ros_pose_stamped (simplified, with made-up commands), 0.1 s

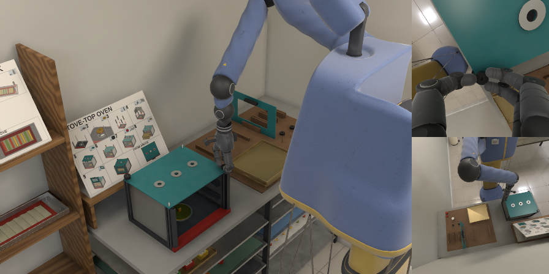R 540 4 224, -1 0 -100, 86 -51 0, 15, tips 0 -19 157, 15 19 160, -15 19 160. Base. Camera -582 1253 1440, 59 -60 -54, -72 -69 -2
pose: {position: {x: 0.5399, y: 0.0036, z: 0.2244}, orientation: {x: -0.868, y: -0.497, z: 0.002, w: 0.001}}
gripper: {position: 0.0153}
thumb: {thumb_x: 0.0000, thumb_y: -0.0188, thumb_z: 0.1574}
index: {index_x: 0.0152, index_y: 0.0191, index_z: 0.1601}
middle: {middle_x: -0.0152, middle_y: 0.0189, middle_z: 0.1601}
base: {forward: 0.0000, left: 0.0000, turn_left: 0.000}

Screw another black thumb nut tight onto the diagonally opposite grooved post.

pose: {position: {x: 0.5403, y: 0.0047, z: 0.2244}, orientation: {x: -0.951, y: -0.310, z: 0.002, w: 0.002}}
gripper: {position: 0.0000}
thumb: {thumb_x: 0.0000, thumb_y: -0.0021, thumb_z: 0.1482}
index: {index_x: 0.0152, index_y: 0.0021, index_z: 0.1519}
middle: {middle_x: -0.0152, middle_y: 0.0018, middle_z: 0.1519}
